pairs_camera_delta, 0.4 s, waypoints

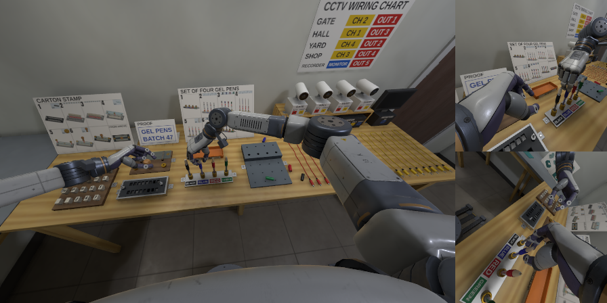R -119 40 656, 1 66 75, -97 19 -16, 17, tips 15 31 124, 24 62 125, 6 63 125, -10 40 66, -21 39 59. L -305 39 607, 72 36 59, -13 91 -40, 10, tips 15 -29 124, 15 -64 125, 7 -44 74, -10 -40 66, -21 -39 60. Base. Head -7 49. Camera 656, 0 -66 -75

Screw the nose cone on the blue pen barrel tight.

R: position x=-1 y=+0 z=+1 rotation rx=-0.2 ry=-31.2 rz=-35.0 thumb thumb_x=+0 thumb_y=+0 thumb_z=+0 middle middle_x=+0 middle_y=+0 middle_z=+0 ring ring_x=+0 ring_y=+0 ring_z=+0 little little_x=+0 little_y=+0 little_z=+0 | L: position x=+0 y=+0 z=+0 rotation rx=+0.0 ry=+0.1 rz=+0.0 grip=+1 thumb thumb_x=+0 thumb_y=+0 thumb_z=+0 index index_x=+0 index_y=+0 index_z=+0 middle middle_x=+0 middle_y=+0 middle_z=-1 little little_x=+0 little_y=+0 little_z=+0 | base forward=+0 left=+0 turn_left=+0.0
